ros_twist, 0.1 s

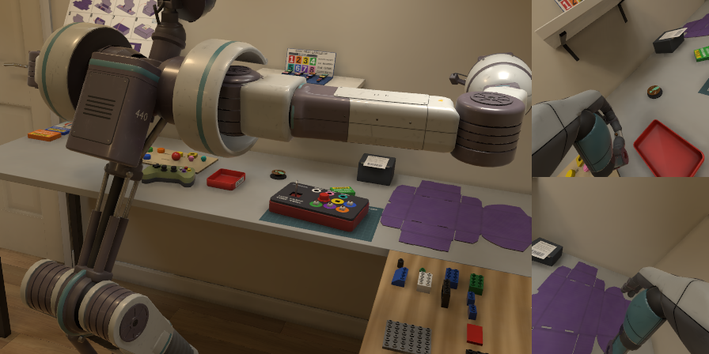R 714 -634 283, 0 0 -100, 99 -16 0, 119, tips 21 -14 152, 30 130 154, 6 130 155. L 689 218 112, 0 1 -100, -99 17 0, 2, tips 24 -42 133, 27 -72 135, 9 -56 79. Base. Camera -881 -785 729, 83 43 -36, 48 -88 5

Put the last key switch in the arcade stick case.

right_twist: {linear: {x: 0.000, y: 0.000, z: 0.000}, angular: {x: 0.00, y: 0.00, z: 0.00}}
right_gripper: {position: 0.119}
right_thumb: {thumb_x: 0.000, thumb_y: 0.000, thumb_z: 0.000}
right_index: {index_x: 0.000, index_y: 0.000, index_z: 0.000}
right_middle: {middle_x: 0.000, middle_y: 0.000, middle_z: 0.000}
left_twist: {linear: {x: -0.030, y: -0.235, z: 0.004}, angular: {x: 0.03, y: -0.01, z: 0.16}}
left_gripper: {position: 0.000}
left_thumb: {thumb_x: 0.000, thumb_y: 0.000, thumb_z: 0.000}
left_index: {index_x: 0.000, index_y: 0.000, index_z: 0.000}
left_middle: {middle_x: 0.000, middle_y: 0.000, middle_z: 0.000}
cmd_vel: {linear: {x: 0.000, y: 0.000}, angular: {z: 0.00}}
